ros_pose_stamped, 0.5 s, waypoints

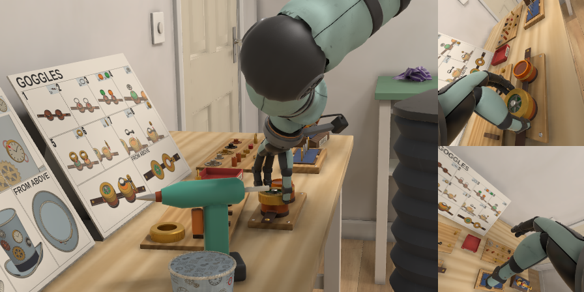R 405 2 407, 0 0 -100, 100 0 0, 81, tips 13 -10 103, 18 89 104, 3 90 105. L 334 172 51, -1 0 -100, -88 48 1, 57, tips 13 -4 105, 20 -74 105, 5 -75 105. Camera -214 1082 374, 57 -79 -22, -81 -58 -3
right_pose: {position: {x: 0.4046, y: 0.0019, z: 0.4065}, orientation: {x: -0.707, y: -0.707, z: -0.001, w: 0.000}}
right_gripper: {position: 0.0806}
right_thumb: {thumb_x: 0.0126, thumb_y: -0.0103, thumb_z: 0.1033}
right_index: {index_x: 0.0178, index_y: 0.0890, index_z: 0.1043}
right_middle: {middle_x: 0.0034, middle_y: 0.0896, middle_z: 0.1053}
left_pose: {position: {x: 0.3339, y: 0.1720, z: 0.0511}, orientation: {x: 0.510, y: -0.860, z: -0.001, w: 0.006}}
left_gripper: {position: 0.0573}
left_thumb: {thumb_x: 0.0129, thumb_y: -0.0044, thumb_z: 0.1045}
left_index: {index_x: 0.0201, index_y: -0.0740, index_z: 0.1051}
left_middle: {middle_x: 0.0053, middle_y: -0.0746, middle_z: 0.1054}

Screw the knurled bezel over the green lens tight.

right_pose: {position: {x: 0.4049, y: 0.0018, z: 0.4064}, orientation: {x: -0.707, y: -0.707, z: -0.001, w: 0.000}}
left_pose: {position: {x: 0.3338, y: 0.1735, z: 0.0518}, orientation: {x: 0.870, y: -0.492, z: -0.002, w: 0.000}}
left_gripper: {position: 0.0514}
left_thumb: {thumb_x: 0.0129, thumb_y: -0.0084, thumb_z: 0.1045}
left_index: {index_x: 0.0201, index_y: -0.0690, index_z: 0.1051}
left_middle: {middle_x: 0.0053, middle_y: -0.0706, middle_z: 0.1054}
